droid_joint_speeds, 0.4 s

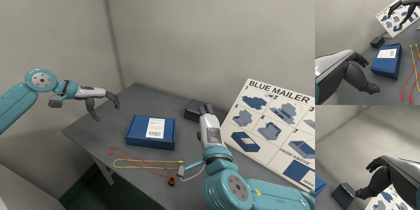R joints 45 37 -68 142 -45 -95 69, 488 -149 993, 81 -11 -57, 57 -8 82, 72, tips 15 3 124, 21 90 125, 4 90 125. L joints 67 49 -41 95 90 -70 -13, 562 204 971, -2 -24 -97, -65 74 -17, 73, tips 15 -3 125, 21 -91 126, 4 -91 125. Torso joints 245. Base. Head 0 38. Camera 180 0 1311, 78 0 -62, 0 -100 0

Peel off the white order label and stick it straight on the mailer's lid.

done
